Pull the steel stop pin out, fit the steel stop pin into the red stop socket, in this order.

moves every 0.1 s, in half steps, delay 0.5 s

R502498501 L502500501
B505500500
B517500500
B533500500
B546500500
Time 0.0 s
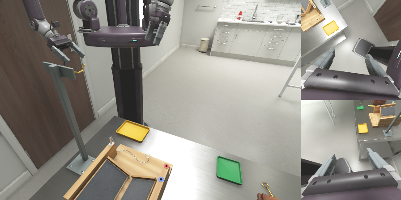C534 R407567437572564473467497406094e371461460 L501544438468593482461504592094e507439492

B550500500
B550500500
B542500500
B527500500
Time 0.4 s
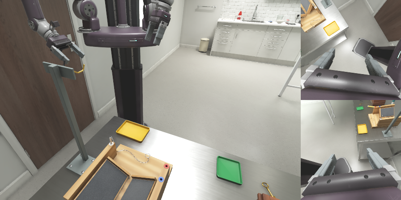C534 R407566435572563472467496406094e372461457 L501544436468593481461505592094e507439489

hold
L500494517
hold
hold
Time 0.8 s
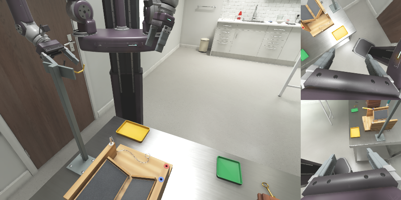C534 R409567411572564473467497405094e373461437 L503545411468593482461504592094e508439469

hold
hold
hold
hold
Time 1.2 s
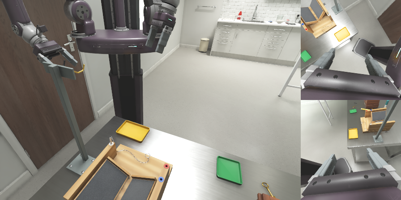C534 R409567409572564473467496406094e373461431 L503544410468593482461505592094e508439464

hold
L492510484500494500460
L479526458500488500460
L470540435502482501460
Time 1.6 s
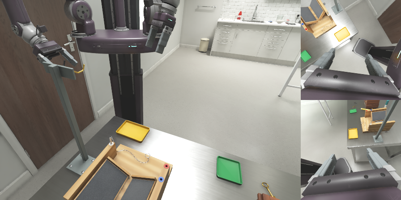C534 R409567408572564473468497405094e373461431 L503545408468593482461504592094e509439463

L463546422502478501489
L459548417500476500500
L459548417500476500500
L458548418499476502500
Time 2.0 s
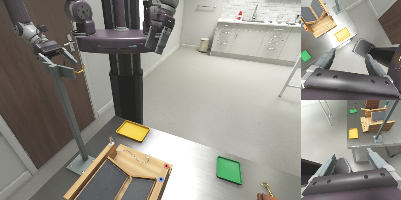C534 R409567408572564473467497406094e373461431 L501546406468593481458504591077e509439461

L458548418499476502500
L460548418497476500500
L459548417497476500500
L459548417499476502500
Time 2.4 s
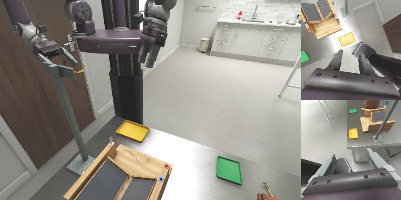C534 R409567408572564473467497406094e373461431 L494555392471593479447502585050e508444444

L459546417499476502500
L459548417497476500500
L459548419497476500500
L464544427499478502500
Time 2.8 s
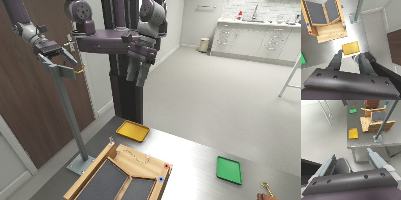C534 R409567408572564473467497406094e373461431 L484567372475593475432501573050e503454427

L470536439499482502500
L477528454497486500500
L483518468497490500500
L492508484
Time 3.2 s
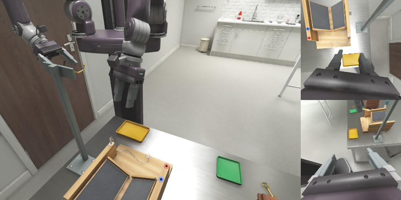C534 R409567408572564473467497406094e373461431 L475578355479593471420501560050e496466413

hold
hold
L502498501500498500500
hold
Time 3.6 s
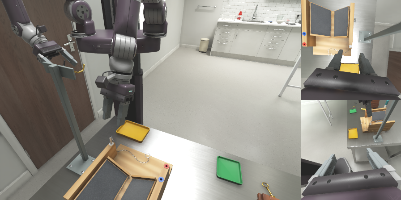C534 R409567408572564473467497406094e373461431 L469586343482594469414500551050e490477405

L502498501
L502500501500500500470
L500516500
L498536496
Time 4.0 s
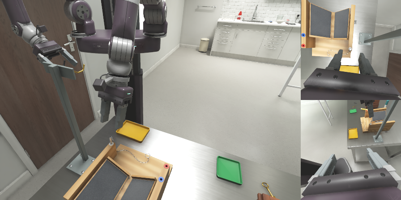C534 R409567408572564473467497406094e373461431 L468586342482593469413500549050e489480404

L496550495
L495552494
L498548496497500500500
L498542499
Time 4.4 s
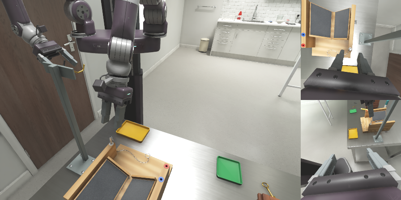C534 R409567408572564473467497406094e373461431 L468587341483593469413500549027e489480404

L500530500
L500518500
L502508501
L502502501
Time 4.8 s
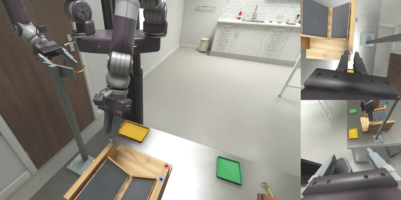C534 R409567408572564473467497406094e373461431 L467598340483594469413500549020e488488400

hold
hold
hold
hold
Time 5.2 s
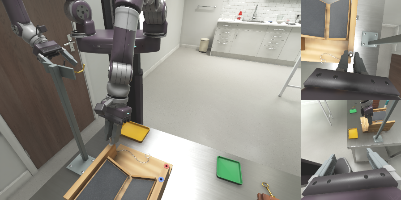C534 R409567408572564473467497406094e373461431 L466604339483593468413500549020e487494398

hold
L504496505
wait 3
L502498501500500500480
hold
hold
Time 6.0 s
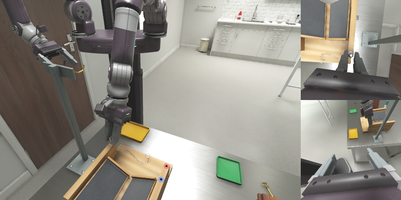C534 R409567408572564473467497406094e373461431 L467604339483593468413500549020e487494398

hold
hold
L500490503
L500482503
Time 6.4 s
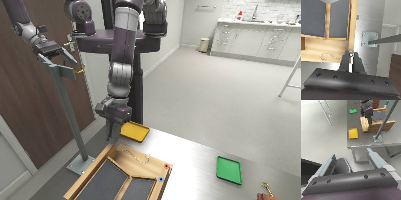C534 R409567408572564473467497406094e373461431 L467604339483593468413500549005e487494398

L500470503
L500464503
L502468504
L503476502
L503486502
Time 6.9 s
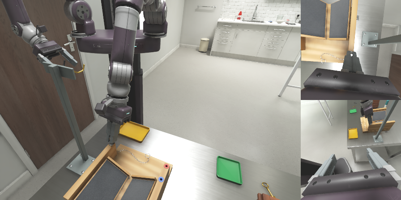C534 R409567408572564473467497406094e373461431 L467603339483593468413501548005e487494399

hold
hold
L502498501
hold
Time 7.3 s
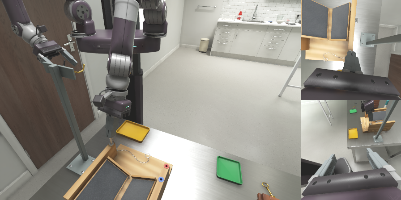C534 R409567408572564473467497406094e373461431 L467597340483593468413501549000e487489400

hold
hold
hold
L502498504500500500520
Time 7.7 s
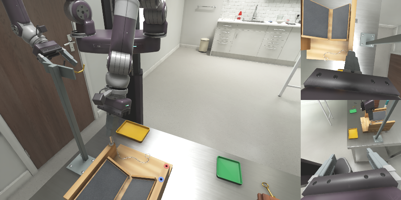C534 R409567408572564473467497406094e373461431 L467596339483593468413500549000e488488400

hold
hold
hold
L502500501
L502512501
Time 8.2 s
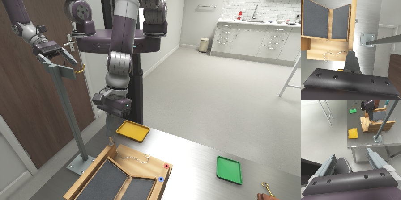C534 R409567408572564473467497406094e373461431 L467596339483593468413500549000e488488400

L502524501
L502526501
L502516501
L502508501
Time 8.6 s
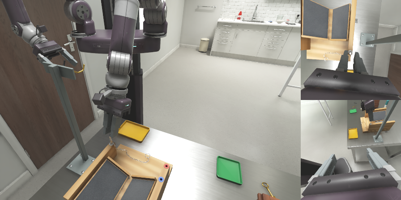C534 R409567408572564473467497406094e373461431 L467596339483593468413500549020e488488400

hold
hold
hold
L503498502500500500480
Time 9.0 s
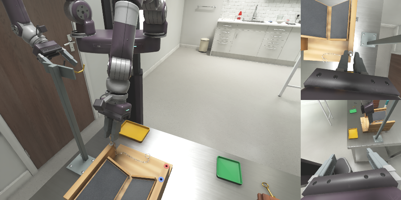C534 R409567408572564473467497406094e373461431 L467600339483593469413500549020e487491399

hold
hold
hold
L500494503
L500490503
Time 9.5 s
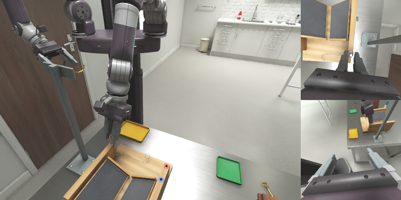C534 R409567408572564473467497406094e373461431 L467601339483593469413500549020e487492399

L502484501
L503478502
L502478504
L500480503
L502486501
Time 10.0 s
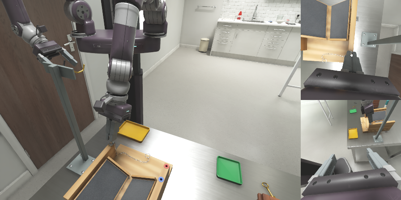C534 R409567408572564473467497406094e373461431 L467601339483593469413501549005e487492399

hold
hold
hold
L523494495
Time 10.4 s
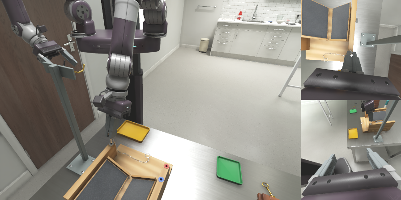C534 R409567408572564473467497406094e373461431 L467597339483593468413501549005e488489400

L550488484499498502500
L576484473499496502500
L592486467500494500500
L597490464500494500500
L599494465500494500500
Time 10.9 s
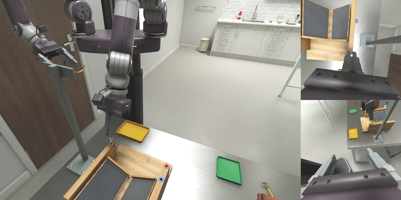C534 R409567408572564473467497406094e373461431 L467596339483593469413500549005e488488400

L598498467500494500500
L597500464498494499500
L585504467498494499500
L571508472
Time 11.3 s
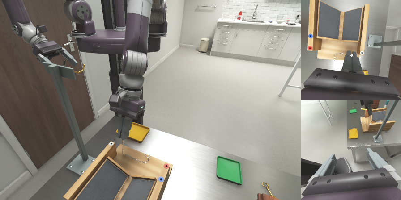C534 R409567408572564473467497406094e373461431 L478594334483593468412500547005e497488399

L552510478498496499500
L536510484
L517506493
hold
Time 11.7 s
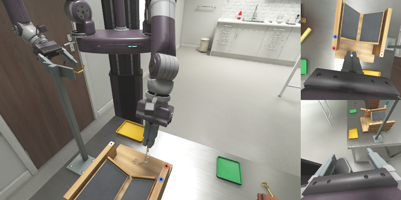C534 R409567408572564473467497406094e373461431 L501593326484593468410500543005e509493396

L500498503
hold
hold
hold
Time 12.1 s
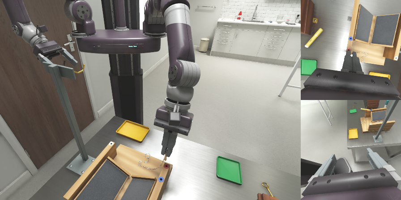C534 R409567408572564473467497406094e373461431 L513595320485593467409500541005e515500395

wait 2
L499498502
hold
L500498503
hold
L502498501
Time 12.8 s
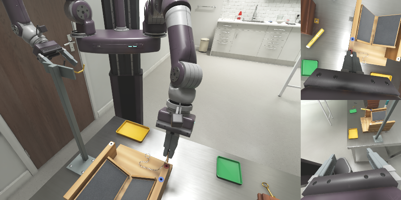C534 R409567408572564473467497406094e373461431 L514596320486593467409500541005e515501395

L500500497
L498502496
L498504496
L498506499
L500506500
L500506500
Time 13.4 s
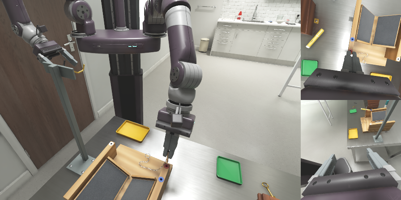C534 R409567408572564473467497406094e373461431 L513596320486593467409500541005e515501395

L502508501
L502510501
L500510503
L500510503
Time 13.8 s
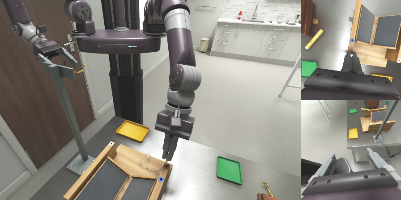C534 R409567408572564473467497406094e373461431 L513597319486593467409500541005e515503394

L500516503
L499516502
L500512503
L500508503
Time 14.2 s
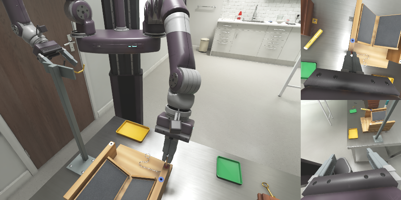C534 R409567408572564473467497406094e373461431 L513599318486593467409500541005e515505394

L500510503
L499512502
L499512502
L499510502
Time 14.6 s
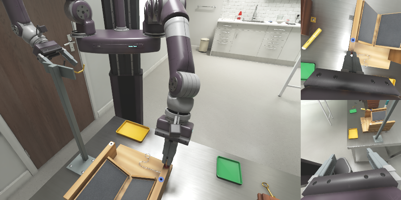C534 R409567408572564473467497405094e373461431 L513602318486593467409500541005e515507394

hold
hold
hold
L500508503502500501535
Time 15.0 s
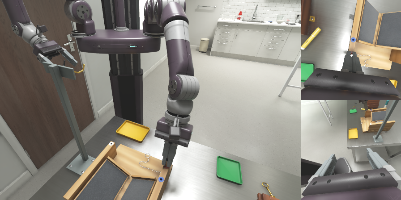C534 R409567408572564473467497406094e373461431 L513604318486593467409501540005e515509394

L500506503
L499504502
L500488500
L501470508
L506452516
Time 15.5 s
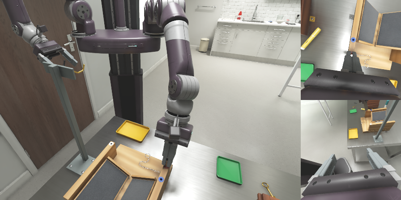C534 R409567408572564473467497405094e373461431 L513604318486593467409501540005e515510394

L512434528
L520426541
L521432550
L521442550
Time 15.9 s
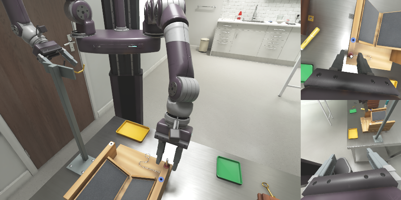C534 R409567407572564473467497406094e373461431 L513605318485593468409500541040e515510394

L517460542
L514474532
L507486517
L503494507
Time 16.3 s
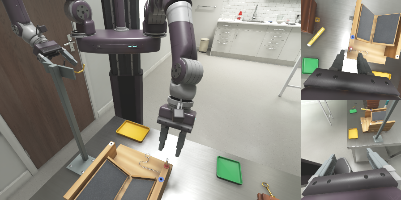C534 R409567408572564473467497406094e373461431 L515592323486593467408500540040e516495397

hold
hold
hold
hold
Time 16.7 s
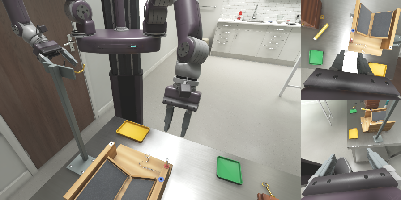C534 R409567408572564473467497405094e373461431 L518584331486593466408500540040e518483402

hold
hold
hold
hold
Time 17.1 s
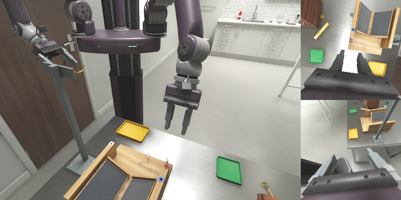C534 R409567408572564473467497405094e373461431 L519583332486593467409500540040e519482402

hold
hold
hold
hold
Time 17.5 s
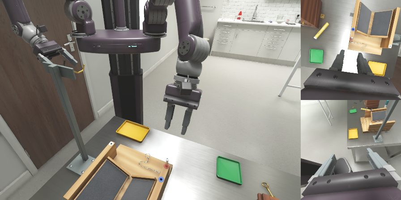C534 R409567408572564473467497406094e373461431 L519583332486593467409500540040e519482402

hold
hold
hold
hold
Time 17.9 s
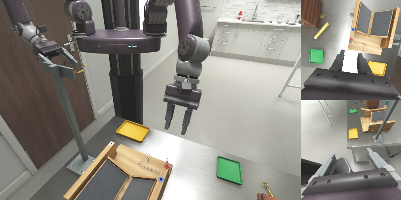C534 R409567408572564473467497406094e373461431 L519583332486593467409500540040e519482402

done
